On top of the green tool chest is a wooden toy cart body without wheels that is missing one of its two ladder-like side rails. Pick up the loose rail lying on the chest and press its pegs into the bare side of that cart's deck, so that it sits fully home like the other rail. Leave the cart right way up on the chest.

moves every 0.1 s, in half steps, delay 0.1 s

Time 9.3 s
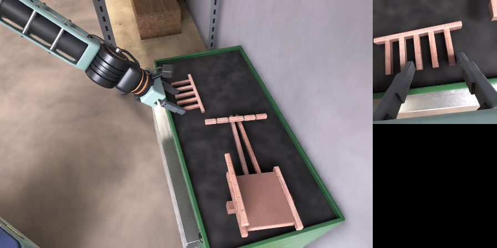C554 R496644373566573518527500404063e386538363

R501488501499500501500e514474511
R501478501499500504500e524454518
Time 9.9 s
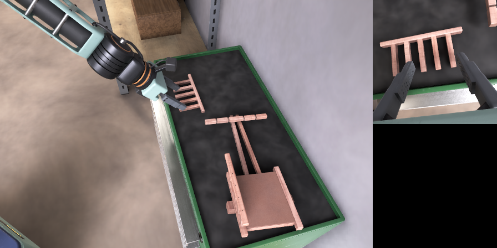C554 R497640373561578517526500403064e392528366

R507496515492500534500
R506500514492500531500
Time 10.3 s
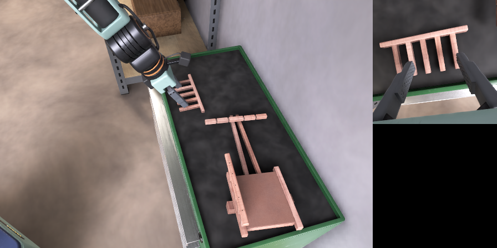C554 R498641376543590511526499403064e425506355

R516486518496500521500
R514486517495500523500
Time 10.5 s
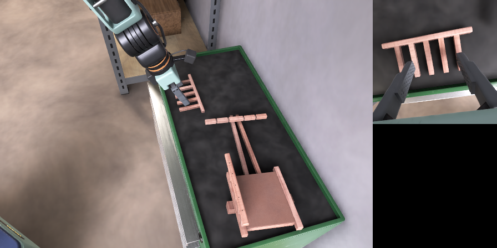C554 R499641377538592510526499403064e437504344

R516484518493500530500e567540389
R513490513493500530500
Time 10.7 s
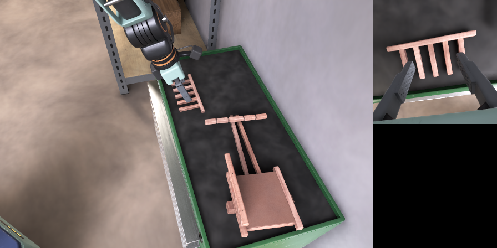C554 R500639379533594508526499403064e441504338

R509496508495500526500
R503498503497500517500
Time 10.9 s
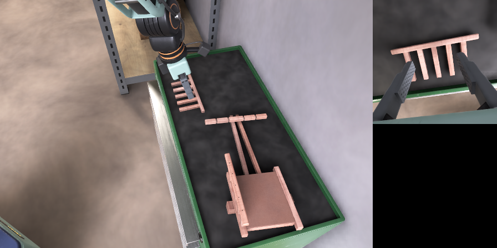C554 R501638380524597506526499403064e445509330

hold
hold
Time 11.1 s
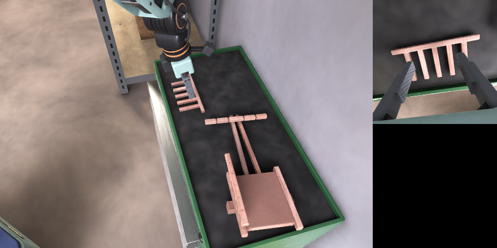C554 R502638380519598505526500403064e445513327

hold
hold
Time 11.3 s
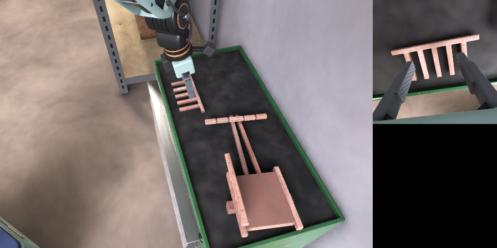C554 R502638380519598505526500403064e445513327

hold
hold
R496500501
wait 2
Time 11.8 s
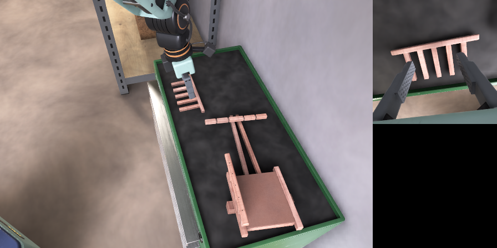C554 R502638380519598505526500403064e445513327

R500498500
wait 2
R500504500
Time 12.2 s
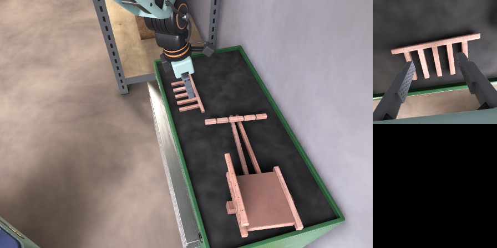C554 R501638381519598505526500403064e445513327

R501510499
R503520500
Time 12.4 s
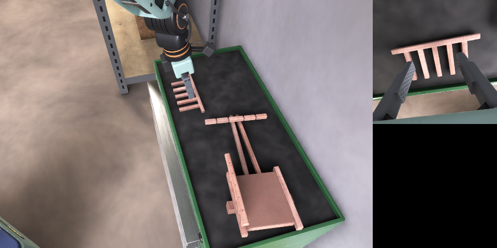C554 R501639381519598505526500403064e445513327

R503526500
R501528501
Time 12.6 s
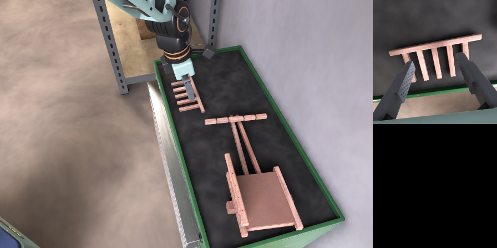C554 R502641380519598505526500403064e444515327

R501526501
R501520501
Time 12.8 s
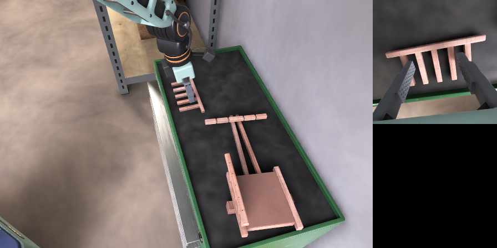C554 R502643381519598505526500403064e443519328

R500514500
hold
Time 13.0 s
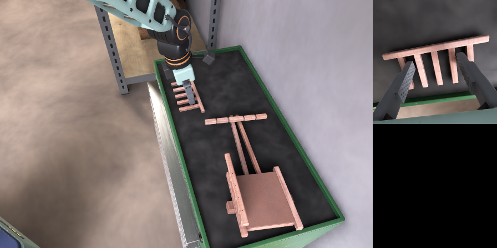C554 R502645381519598505526500403064e441522328

hold
hold
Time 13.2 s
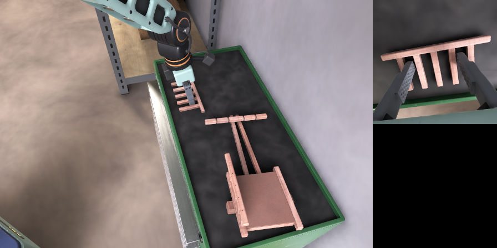C554 R502646381519598505526500403064e441524328

R500500500501500499486
hold
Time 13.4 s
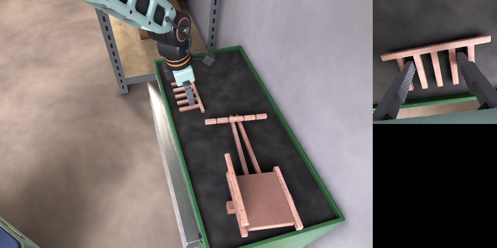C554 R502646381519598505526500403064e441523328

hold
R500500497
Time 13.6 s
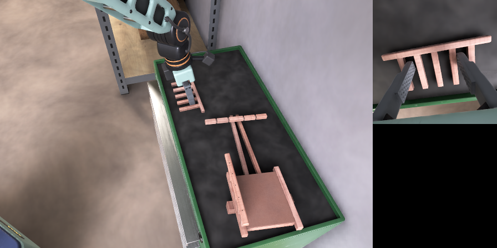C554 R502646381519598506526500403063e441523328

R500500500
R501498501
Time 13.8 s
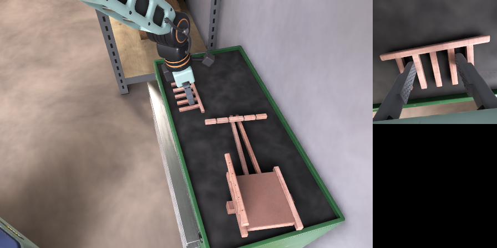C554 R502646380519598506526500403058e441523327

hold
R500498503
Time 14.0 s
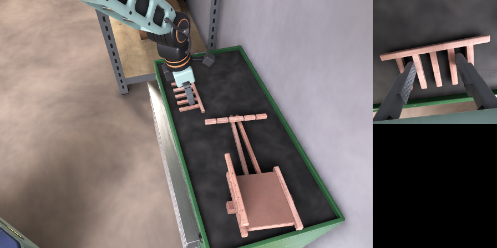C554 R502646380519598506526500403058e441523327

hold
hold
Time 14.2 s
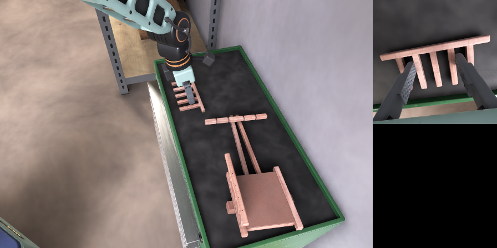C554 R502646381519598506526500403058e441523328

R500500497
hold
R500496497
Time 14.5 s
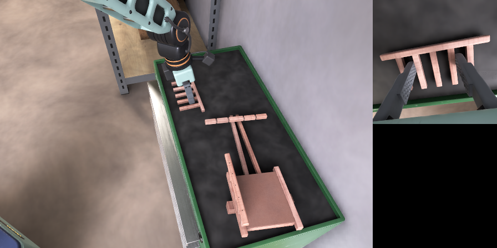C554 R502646381519598506526500403058e441523328

R500490500
R499482501500500494500
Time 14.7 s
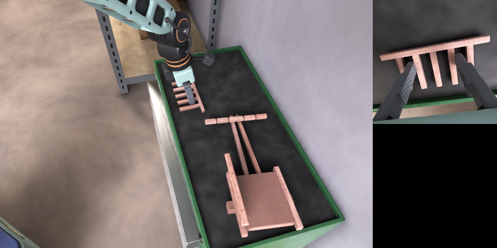C554 R502646381519598506526500403058e441522328

R499472501501500487500
R496468499504500479500
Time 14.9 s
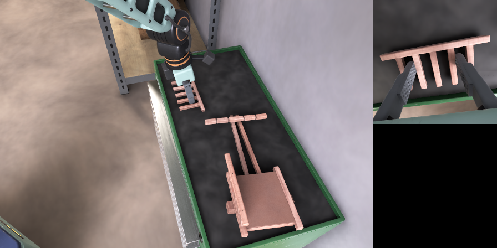C554 R502645381520598506526500403058e442521328

R496470496507500473500
R493476493508500472500
